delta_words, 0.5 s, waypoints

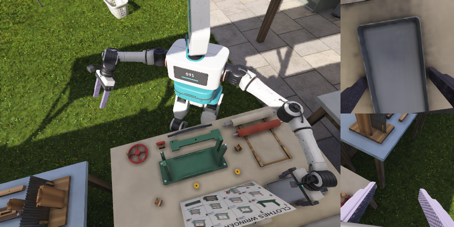R -456 683 552, -50 79 -35, -57 0 82, 89. L 539 995 135, 1 100 0, -24 0 97, 128. Base. Camera 1017, -8 84 54, 100 9 0

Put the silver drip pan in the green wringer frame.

R right 0 L right 0 cw 1 B499500500
